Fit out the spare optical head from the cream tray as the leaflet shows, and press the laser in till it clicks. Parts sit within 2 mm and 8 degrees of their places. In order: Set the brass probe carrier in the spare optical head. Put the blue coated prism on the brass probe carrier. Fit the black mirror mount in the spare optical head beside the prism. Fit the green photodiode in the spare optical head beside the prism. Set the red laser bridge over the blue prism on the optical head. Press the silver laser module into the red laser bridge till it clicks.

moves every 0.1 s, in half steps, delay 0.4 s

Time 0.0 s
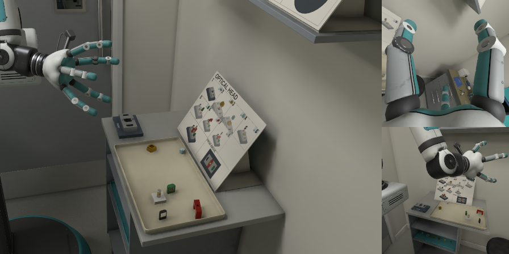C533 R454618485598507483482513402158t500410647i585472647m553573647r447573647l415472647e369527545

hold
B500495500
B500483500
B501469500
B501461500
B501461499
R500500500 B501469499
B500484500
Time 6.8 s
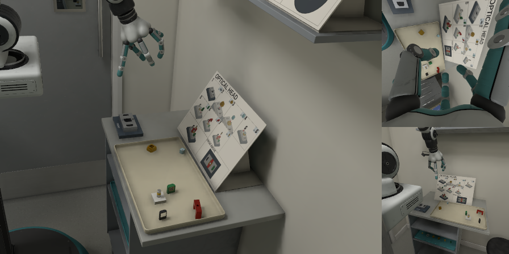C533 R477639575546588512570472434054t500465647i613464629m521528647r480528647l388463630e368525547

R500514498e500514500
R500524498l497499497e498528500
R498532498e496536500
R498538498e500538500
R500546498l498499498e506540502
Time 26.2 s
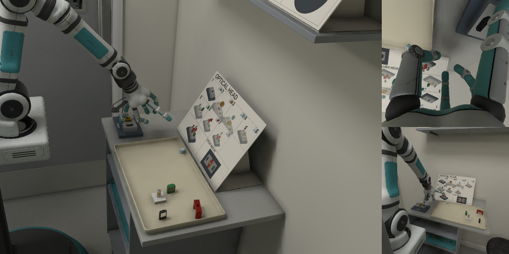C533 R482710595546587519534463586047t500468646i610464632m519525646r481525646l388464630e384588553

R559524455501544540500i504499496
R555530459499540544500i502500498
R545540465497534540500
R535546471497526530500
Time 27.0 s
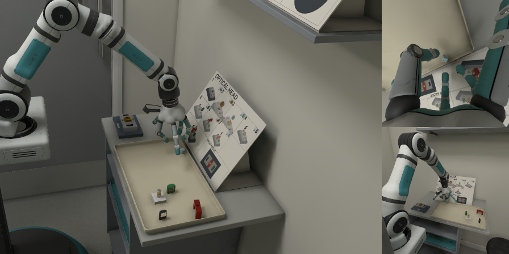C533 R508723574509600503593490537051t500467646i612464629m520527647r480527646l388464629e418604556

hold
hold
R498504500
R498510500
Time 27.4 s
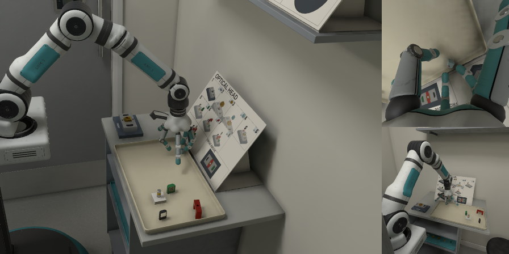C533 R508727574507600503593492535051t500467646i612464629m520527647r480527646l388464629e421606556

R498516500
R498518500
R498516500
R498510498
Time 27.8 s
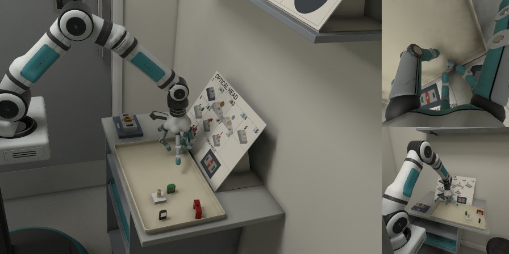C533 R508728574508600503593492535051t500467646i612464629m520527647r480527646l388464629e422607557

R498504498
hold
hold
hold
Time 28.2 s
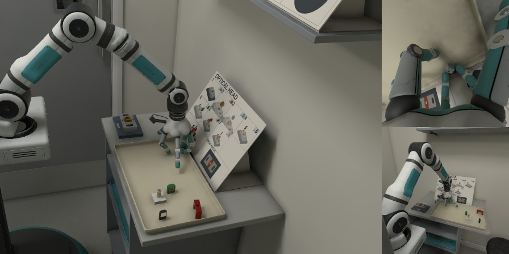C533 R508732574508600503593492535051t500467646i612464629m520527647r480527646l388464629e423608557

Rt500499500i499500500m496495500r505493500l501500500
Rr505494500
Rr504495500
Rm498497500
Rm497497499r502498500
Rm496496499r503498500
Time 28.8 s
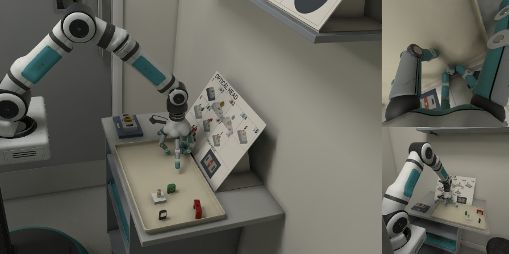C533 R508732574508600503593492535048t500466646i611464630m518525647r482525647l388464630e423608557

Rm495496499r504499500
Rm494496498r505500499
Rm494498498
Rm494500498r506501498
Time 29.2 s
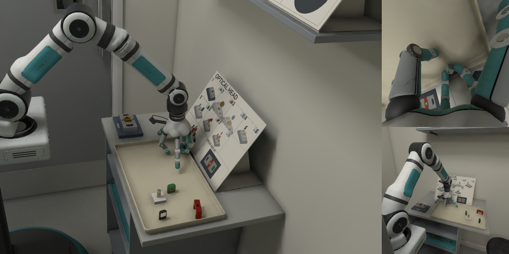C533 R508732574508600503593492535042t500466646i611464630m516521647r484521647l389464629e423608557

hold
hold
R496498496
R490496494
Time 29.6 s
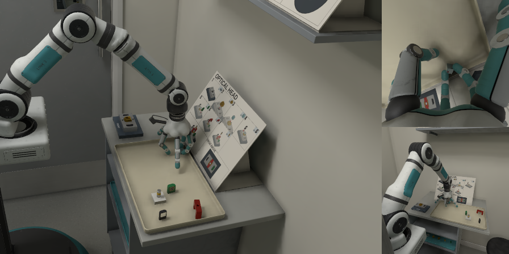C533 R508732574508600503593492535041t500466646i611464630m515519646r484521647l389464629e423608557

R484496492
R480496492
R478498490
R478498490
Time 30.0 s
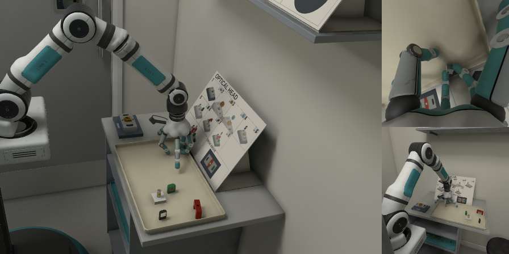C533 R507732574507600503593492535042t500466646i611464630m516519646r484523647l389464629e423607557

R482500492
R486502494
hold
hold
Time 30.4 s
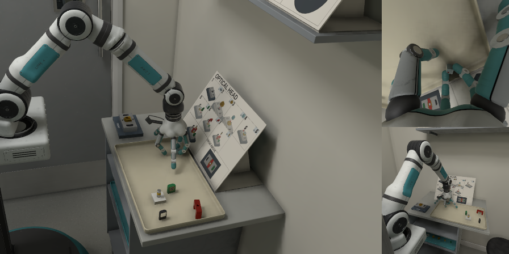C533 R504732572508600503593492535042t500466646i611464630m516519646r484523647l389464629e420605556

hold
Rm500501500r500499500
Rm500500501r500500501
Rt500499500m500501500r500501500
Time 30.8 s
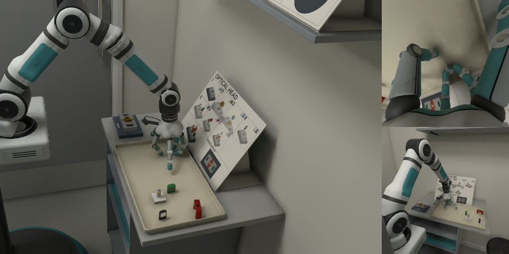C533 R501732571508600503593492535042t500466646i611464630m516519646r484523647l389464629e419604556

Rm500501500r500501500
Rt500498500r500502499
Rt500498500m500502500
Rt500497500m502503500r498504500
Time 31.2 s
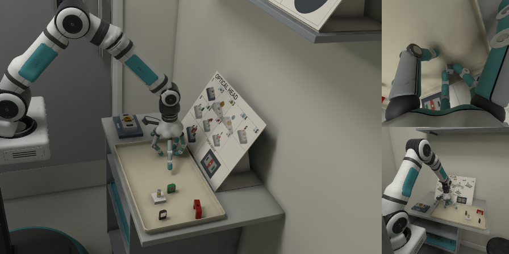C533 R501732571508600503593492535043t500466646i611464630m517520647r483523648l389464629e419604556

Rt500498500m502504500
Rt500501500m501503500
Ri501500500m502504500r498503500l499500500
Rt500502500m502504500
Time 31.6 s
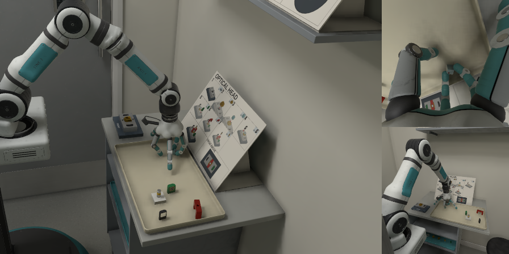C533 R501732571507600503593492535049t500463646i611464630m518522647r482526647l389464629e419604556

Rm502504500r499501499
Rt500501500
hold
hold
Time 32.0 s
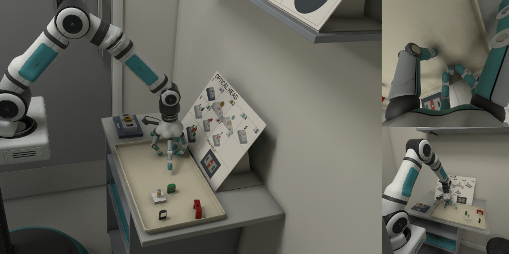C533 R501732571507600503593492535052t500464646i613463629m519525647r480528647l387463629e419604556

R498486498
R498474498500498500500
R502468500498486500500
R506468502494474500500
R508476504492464500500
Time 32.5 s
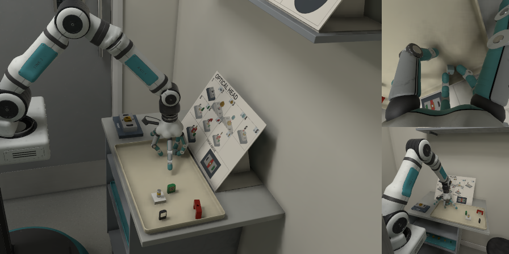C533 R501731571507600503593492535054t500465646i612464629m521528647r480528646l388464629e419604556

R508484504492456502500
R508492502492454502500
R510496502494456502500
R508498502494460502500
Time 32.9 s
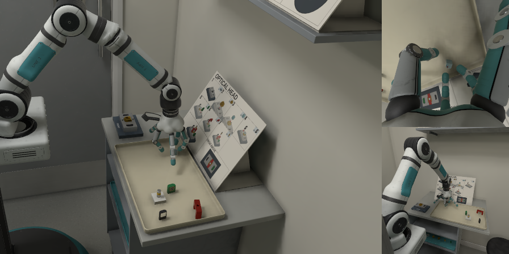C533 R502726572507600501588493548054t500465646i612464629m521528647r480528646l388464629e417603556

R508496502494462502500
R506498502494464502500
R506500502494466502500
R506502502494468502500
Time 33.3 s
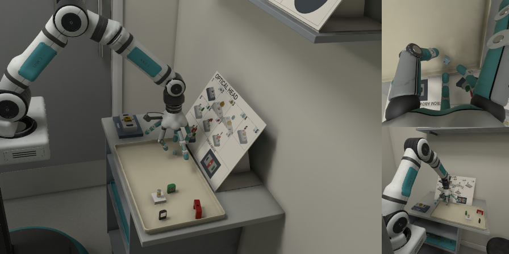C533 R505724573506600498567498574054t500465646i612464629m521528647r480528646l388464629e419604557

R504504500496472502500
R504508500498478500500
R502510500498486500500
R500506500
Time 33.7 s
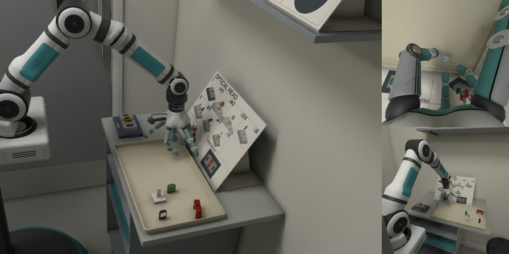C533 R506724573505600494544503590054t500465646i612464629m521528647r480528646l388464629e420606558

hold
hold
Rt500501500m499498500r500499500
Rt500505500m497496500r502496500
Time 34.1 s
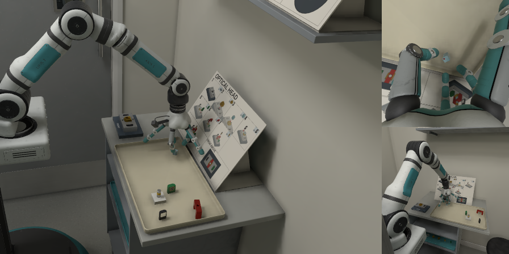C533 R507727574505600493531505595054t500465646i612464629m521528647r480528646l388464629e422607559

Rt500508500m495493500r505493500
Rt500510500m497496500r506491500
Rt500505500m497496500r503496500
Rt500504500m497496500r503496500
Rt500508497i498500501m494492497r505494497l502500502
Rt500501500i501500500m499499500r501499500l499500500
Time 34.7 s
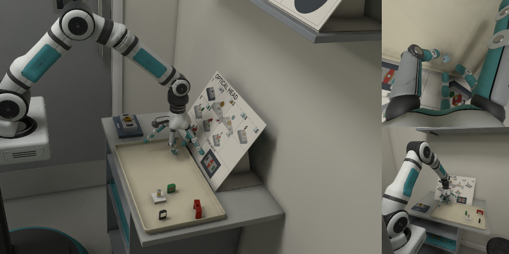C533 R507727574505600493531505595043t500471646i612464629m518524647r482524647l388464629e422607559

Rt500503499m498497499r502498499l500499500
Rt500497501m501502501r499502501l499500499
Rt500498501r499501501
Rt500498501
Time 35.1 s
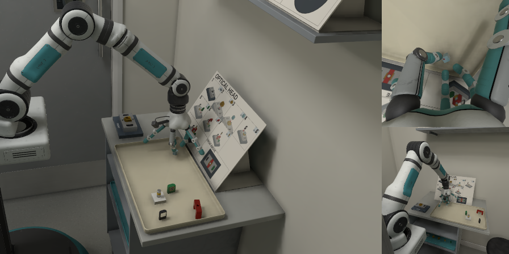C533 R507727574505600493531505595028t500479645i611464630m513518646r487518645l388464630e422607559

hold
R500500498
R500504498500506500500l497499497
R498508498500512500500
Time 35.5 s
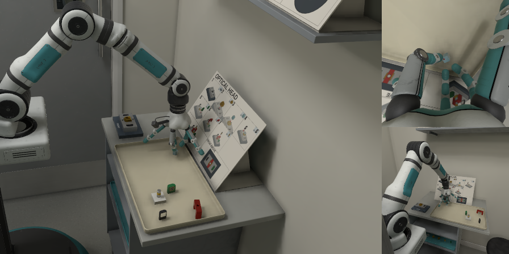C533 R507727574505600493531505595031t500476646i613464629m514519646r486519646l389464631e422607559

R498514498500514500500
R498518498500510500500
R498518498
R498514500
hold
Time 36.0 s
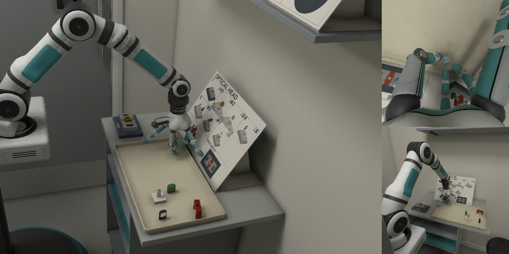C533 R507728574504600492537506593031t500476646i613464629m514519646r486519647l388464630e423608559

R500500498
hold
hold
Rt500501500m499499500r501499500l499500499
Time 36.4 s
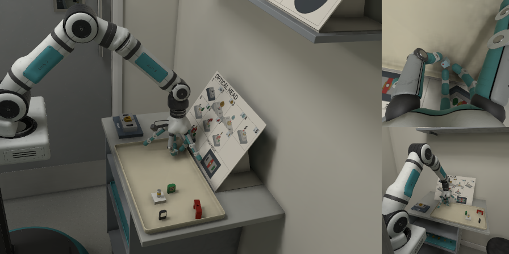C533 R507732574504600492539506592031t500476646i613464629m514519646r486519647l388464630e424609560

Rt500505500m498496500r503496500
hold
Rt500505500m497496500r503496500
Rt500505500m497496500r503496500l498499498
Rt500505500m497496500r503496500
Rt500505500m497496500r503496500
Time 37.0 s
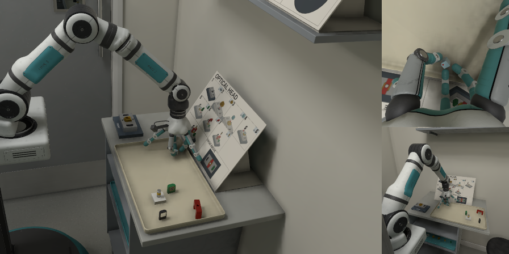C533 R507732574504600492539506592027t500479647i613464629m513518646r487517647l389464631e424609560

Rt500500499m499500500r503495500
Rt500504497i499500501m497497497r503496497l500500499
Rt500510494i494502505m495493495r505493494l502501502
Rr504494495l506502505
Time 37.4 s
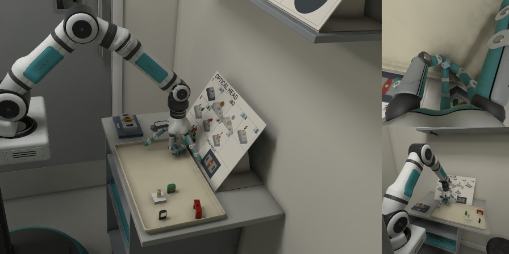C533 R507732574504600492539506592017t500484647i613464629m510514647r490513647l389464631e424609560

Ri494502505m497495497l507502506
Ri494502505l507502505
Rt500508496i494502505r503493496l506502505
Ri494502504l505502504
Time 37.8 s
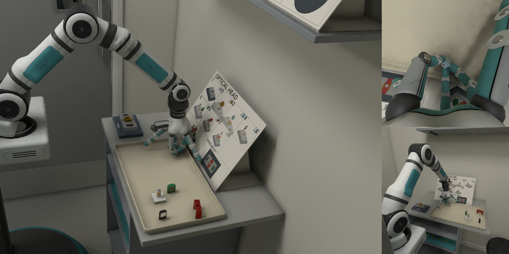C533 R507732574504600492539506592014t500485646i610465631m508512646r492512646l391465633e424609560

R498496498i494502504l506502504
R498484500i493502504r502493496l503501502
R494470502502498498500i493502504m498494497l501500500
R482462510504486488500i493502504l501500500
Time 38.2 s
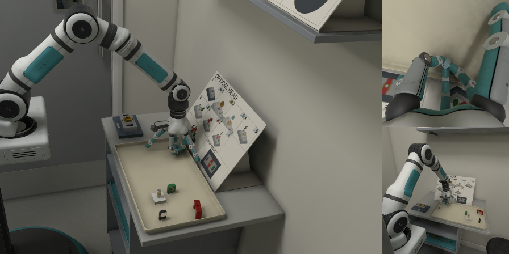C533 R507732574504600492539506592014t500485646i603467637m508512646r492512646l398467638e424609560

R468460519503470476500i493502504l502500501
R457464525503456468500i494502503l504501502
R453472529503448464500t500509495r502492496l505502502
R451480531501446464500t500511494m497493497r503491496
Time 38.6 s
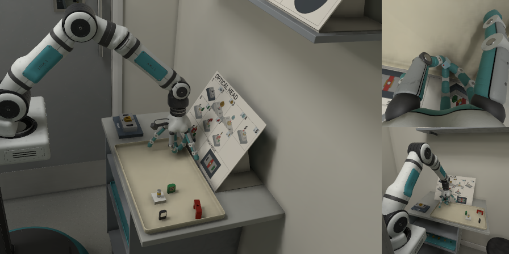C533 R506727575508599494535503593014t500485646i595469642m508512645r492512646l402468641e420605559

R449484533497444466500t500512493m497492496r504490495l504501502
R449488535491442472500t500513493m496492496l503501502
R447488537487440476500r504490494
R447490537484440484500l502501501
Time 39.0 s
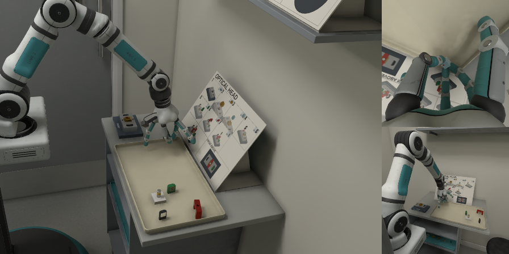C533 R498721581531595502504497600014t500485646i589471645m508512645r492512646l407470643e402595557

R445490537480440490500
R445492539480440492500
R445494539480438492500
R447496537478438496500
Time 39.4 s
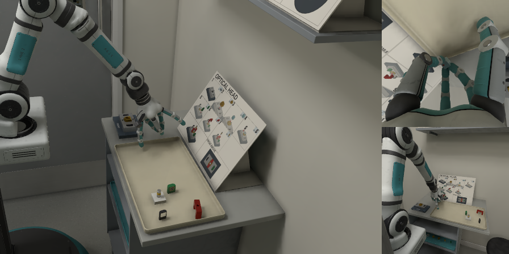C533 R487718589547587513461508592013t500485646i589471645m508512646r492512646l410471645e391590556

R449496537476440501500
R449496539476440507500
R451496539474440515500t500511494m498493496r502491495
R455498537472442521500t500509495m499494497r501492496
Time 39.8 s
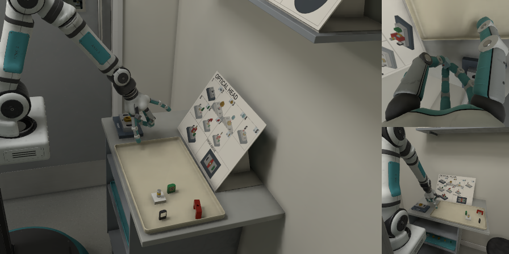C533 R474717599544588520422526557013t500485646i589471645m508512646r492512646l411471645e384588555

R459498533473446525500t500511494m498493496r502491495
R463500529477452525500t500512493m497492496r503490495
R469502525480460522500
R476506517486474516500t500511494m498493497r503491496
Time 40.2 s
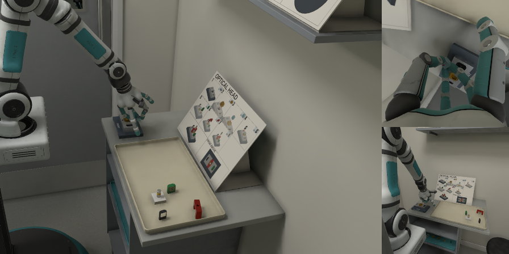C533 R464717607529594519405526518013t500485646i589471645m508512646r492512646l411471645e383589557

R484508510494484508500t500509495m499494497r502492496
R492504502
hold
R500498498
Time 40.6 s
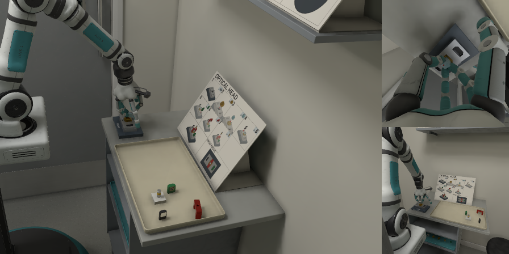C533 R456717613508599508402509482013t500485646i589471645m508512646r491512646l411471645e388591562

R500498498500500500500
hold
R500500498502498504500
R502502498502496506500
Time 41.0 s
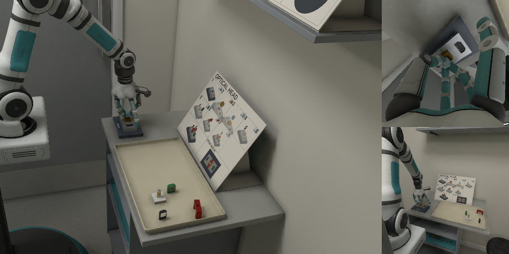C533 R455719614506600507403507477013t500485646i589471645m508512646r491512646l411471645e389591563

R502506496502498506500
R500506496
R500502496500498502500
R498500498
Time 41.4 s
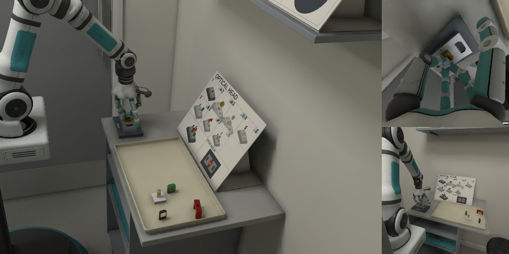C533 R455719615503600508403505475013t500485646i589471645m508512646r491512646l411471645e390591563

Rm500494498r501492497
hold
hold
R498500496t500507496m495493496r503498498
